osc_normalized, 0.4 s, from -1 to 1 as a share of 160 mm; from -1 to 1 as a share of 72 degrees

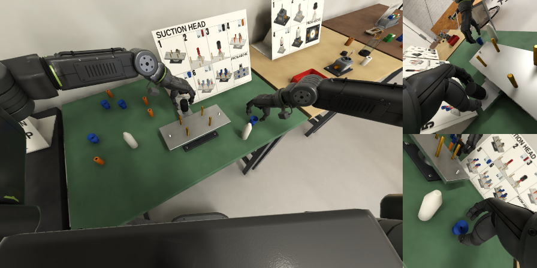R 495 -245 50, 0 0 -100, 74 68 0, 41, tips 13 12 104, 20 66 106, 5 67 105, -8 34 55, -18 33 50. L 543 36 93, 0 0 -100, -26 97 0, 40, tips 13 -13 104, 20 -65 105, 6 -66 105, -9 -34 54, -18 -33 49. Base. Camera 124 -6 510, 54 -4 -84, -7 -100 0

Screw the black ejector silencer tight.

[0.000, 0.000, 0.000, 0.000, 0.000, 0.000, -0.03, 0.000, 0.000, 0.000, 0.000, 0.000, 0.000, 0.000, 0.000, 0.000, 0.000, 0.000, 0.000, 0.000, 0.000, 0.000, -0.003, -0.003, 0.000, 0.000, 0.000, 0.000, 0.10, -0.005, -0.019, 0.000, 0.000, 0.018, 0.000, 0.000, 0.018, 0.000, 0.000, 0.005, 0.010, 0.000, 0.000, 0.000, 0.000, 0.000, 0.000]
